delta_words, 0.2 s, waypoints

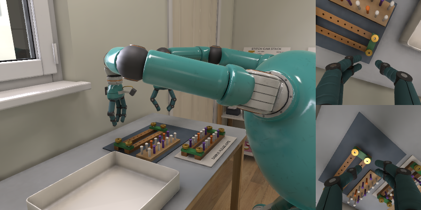R 20 314 1092, 0 100 1, 100 0 10, 30, tips 0 -24 145, 12 23 147, -12 23 147. L -168 316 931, -1 100 -1, -27 -1 -96, 30, tips 0 24 146, 12 -23 147, -12 -23 147. Base. Camera 445, -1 27 96, 100 2 0

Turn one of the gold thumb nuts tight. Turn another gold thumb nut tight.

R left 4 down 47 near 2 ccw 13 close 1t500500500i500500500m500500500 L down 48 near 2 ccw 11 close 1t500501500i500501500m500501499 B500500500
